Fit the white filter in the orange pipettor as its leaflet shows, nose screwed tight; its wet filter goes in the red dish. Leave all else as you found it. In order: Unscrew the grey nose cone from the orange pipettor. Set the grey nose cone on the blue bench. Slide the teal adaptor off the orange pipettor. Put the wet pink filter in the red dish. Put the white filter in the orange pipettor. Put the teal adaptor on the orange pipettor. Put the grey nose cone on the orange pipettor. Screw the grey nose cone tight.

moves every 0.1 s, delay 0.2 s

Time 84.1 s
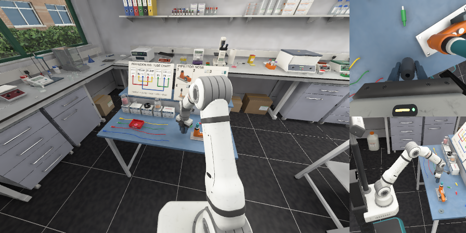C540 R522650399500600500576500435037e531537325 E500540

R537463497499506500500
R543478496500506500500
R544494496500505499500
R529512498500503499500
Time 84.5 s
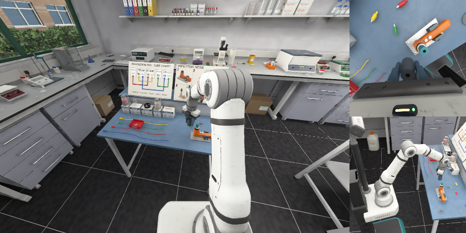C540 R535635398500600500571500429037e539531317 E500540

R511523500
R500523500
R499517499
R500508499
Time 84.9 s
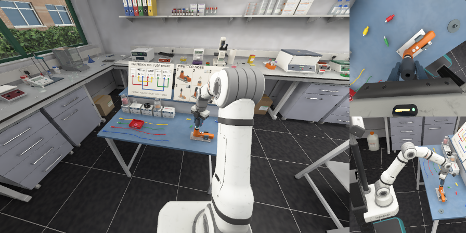C540 R545641397500600500568500427037e542532320 E500540

R500503500
hold
hold
R500500500500499500500
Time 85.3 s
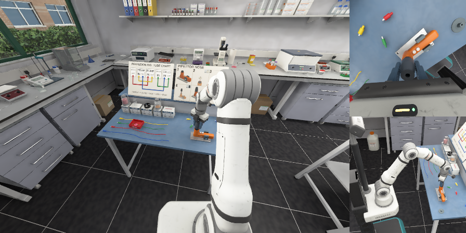C540 R545644397500600500568500427037e541533321 E500540

R500501500500492500500
R499503500500485500500
R499503500500481500500
R500502499500480500500
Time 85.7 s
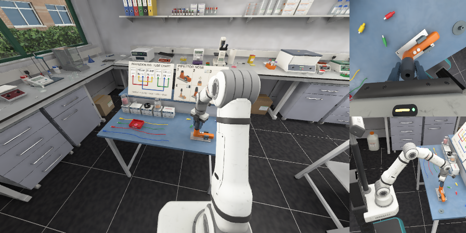C540 R545645397500600500576500435037e541533321 E500540

R500501499500481500500
R500501500500481500500
R500501500500480500500
R500502500500482500500
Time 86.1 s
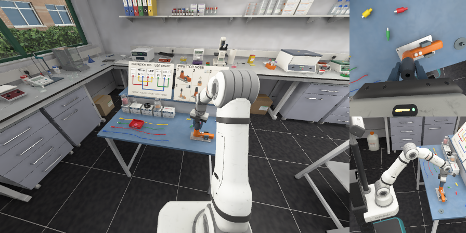C540 R544646397500600500593500463037e541534321 E500540

R500503500500489500500
R500504500
R500503500
hold
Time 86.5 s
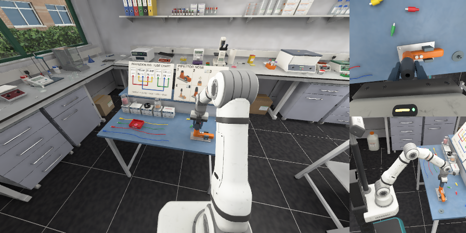C540 R544647397500600500597500476037e541534322 E500540

hold
R500503500500521500500
R500503500500543501500
R500503500500553501500
R500503500500554500500
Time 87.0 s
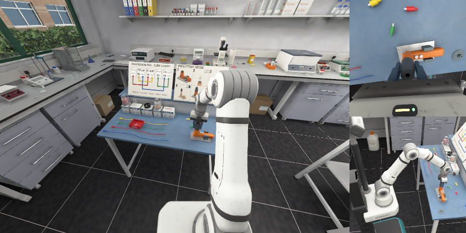C540 R545647397500600500590500457037e541534322 E500540

R500503500500554500500
R500503500500554501500
R500503500500554501500
R500503500500554500500
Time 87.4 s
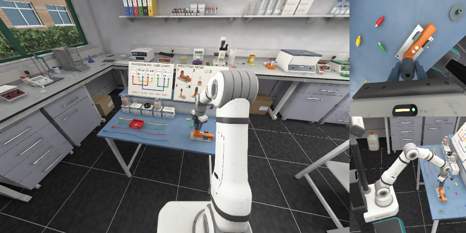C540 R545647397500600500534500406037e541534322 E500540

R500503499500554500500
R500503499499554501500
R500503499499554501500
R500503499499554500500
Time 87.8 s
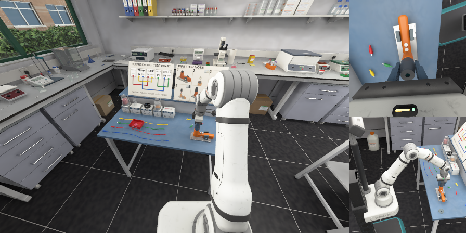C540 R545647397500600500449500414037e541534322 E500540

R500503499499554500500
R500503499499554501500
R500503499499554501500
R499503499499554501500
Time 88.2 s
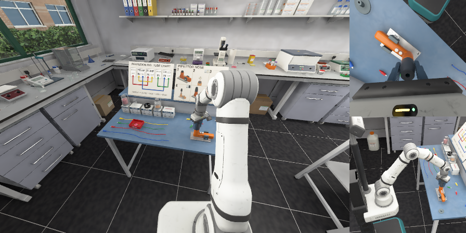C540 R545647397500600500403501475037e541534322 E500540

R499503499499554501500
R499503499499554501500
R499503499500554501500
R499503499500554501500
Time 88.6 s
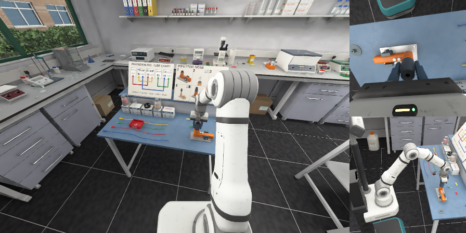C540 R545647397501600500413501550037e541534322 E500540

R499503499500554501500
R499503499500554501500
R499503499500554501500
R499503499500554501500
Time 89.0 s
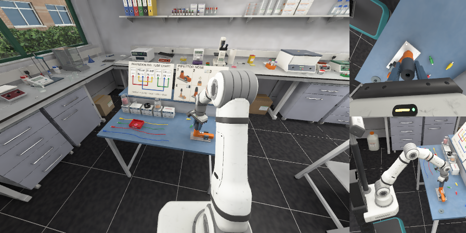C540 R545647397501600500465500594037e541534322 E500540

R499503499500554501500
R499503500500554501500
R499503500500554501500
R499503500500554500500
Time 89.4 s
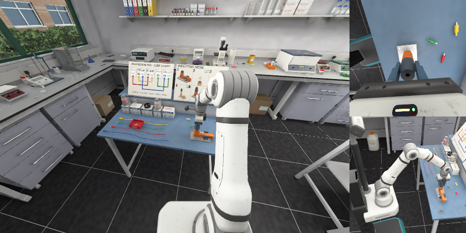C540 R545647397500600500549500587037e541534322 E500540

R499503500499554500500
R499503500499550501500
R499503500500532501500
hold
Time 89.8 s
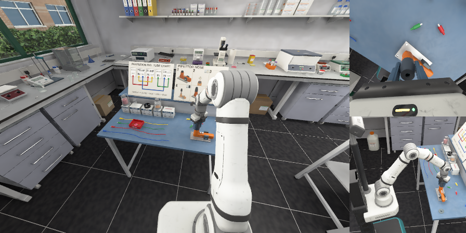C540 R545647397500600500593500537037e541534322 E500540

R499503500500503500500
hold
hold
R500500500500500500500
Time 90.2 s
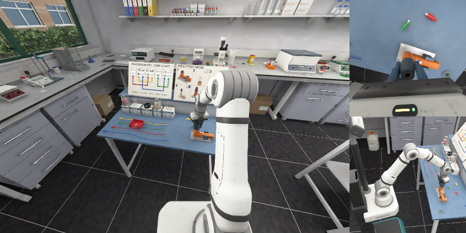C540 R545647397501600500598499519037e541534322 E500540

hold
hold
hold
R500500500500500500510
R500500500500500500508
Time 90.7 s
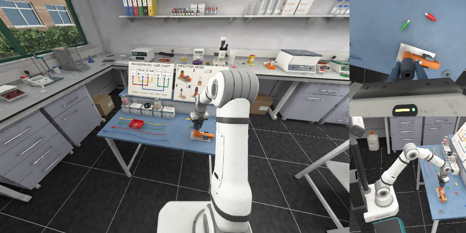C540 R545647397500600500598499519037e541534322 E500540

hold
hold
R500500500500499500500
R500501500500482500500
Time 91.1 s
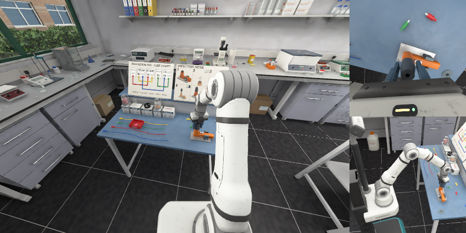C540 R545647397500600500598500519045e541534322 E500540

R500502499500460500500
R500502499500448500500
R500501500500445500500
R500500500500444500500
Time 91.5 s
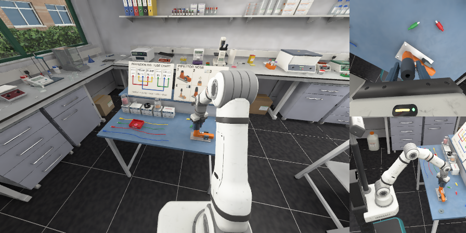C540 R545648397500600500572500570045e541534322 E500540

R500499500500444500500
R500499500500445500500
R500500500500445500500
R500500500500444500500
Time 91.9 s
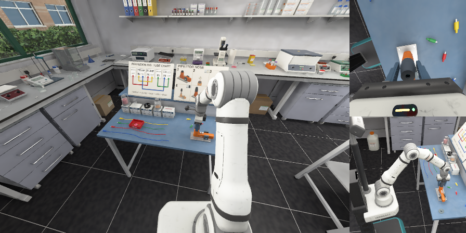C540 R545647397500600500498500600045e541534322 E500540

R500500500501444500500
R500499499501445500500
R500499499500445500500
R501499500500444499500
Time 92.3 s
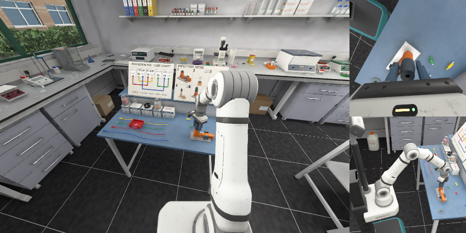C540 R544647397500600500425500567045e542534322 E500540

R501500500500444499500
R500500500500444500500
R500500500500445500500
R500500500501445500500
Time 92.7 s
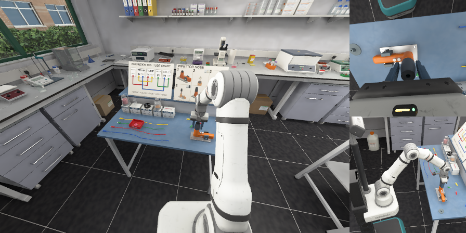C540 R545647397500600500400500490045e541534322 E500540

R500499500501444500500
R500499500500444500500
R500500500500445500500
R500500500500445500500
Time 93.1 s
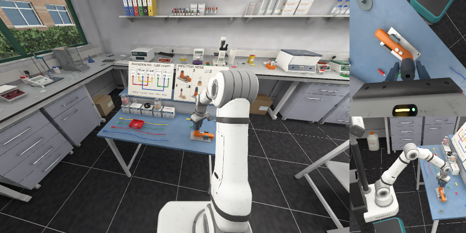C540 R545647397500600500431500427045e542534322 E500540

R500499499501446499500
R500499499501463499500
R500500500500484500500
hold
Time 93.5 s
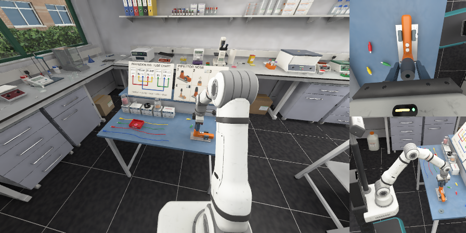C540 R545647397500600500498500400045e541534322 E500540

R501500500500500500460
R500499499500501500460
R500499500500501500460
R500500500500500500460
